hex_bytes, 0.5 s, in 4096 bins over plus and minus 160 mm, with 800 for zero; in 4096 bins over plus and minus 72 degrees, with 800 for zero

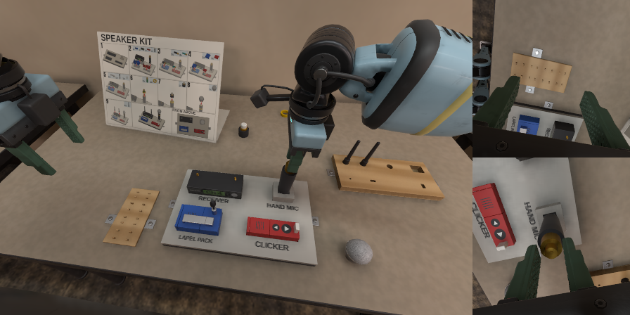R 120 325 278, 0 100 0, 13 0 99, 27. L -319 269 251, 0 100 0, 13 0 99, 69. Base. Camera 481, 0 75 66, 100 0 0

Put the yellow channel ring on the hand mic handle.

7FC8006B3800800800C238008008008008008005EF800800800
